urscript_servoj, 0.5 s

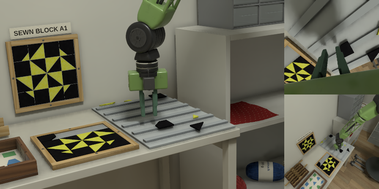R joints -1 43 107 0 29 56, 838 16 38, 1 0 -100, -82 -57 -1, 24. Torso joints 607. Base. Camera 241 1071 442, 49 -83 -27, -87 -49 -5
servoj([-0.0190, 0.7583, 1.8668, 0.0084, 0.5055, 0.9818])
rq_move(196)
set_torso([0.607])
set_base([0.000, 0.000, 0.0000])

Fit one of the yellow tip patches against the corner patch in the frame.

servoj([0.1027, 0.6919, 2.0713, 0.0156, 0.3788, 1.0120])
set_base([0.000, 0.000, 0.0002])
